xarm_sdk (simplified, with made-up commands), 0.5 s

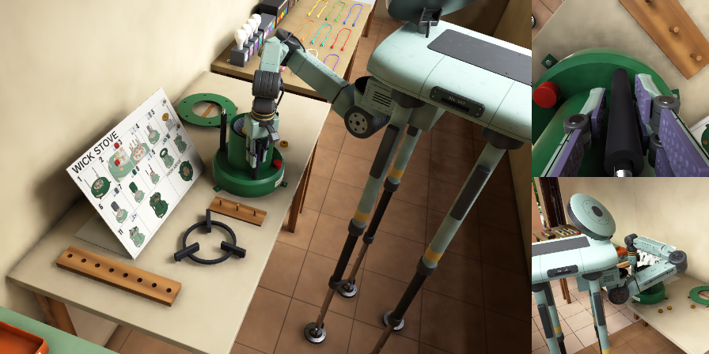R 413 314 153, 1 1 -100, 44 90 1, 25. Base. Camera -123 1125 959, 39 -63 -67, -80 -60 10
arm.set_servo_cartesian([412.7, 314.0, 152.6, 179.3, 0.0, 154.1])
arm.set_gripper_position(179)
base.move(0.0, 0.0, 0.0)

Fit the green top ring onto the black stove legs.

arm.set_servo_cartesian([414.9, 313.0, 242.1, 179.5, 0.0, 154.1])
base.move(0.0, 0.1, 0.0)
